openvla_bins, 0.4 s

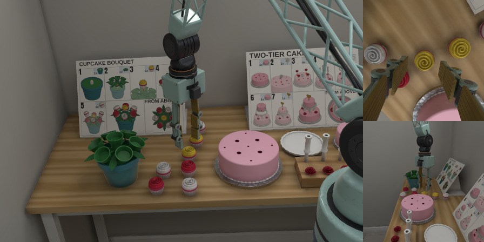R 20 54 1480, 6 85 52, 73 -39 56, 66. Base. Camera 930, -7 -85 -53

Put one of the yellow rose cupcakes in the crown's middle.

129 132 130 128 128 128 95 128 128 128
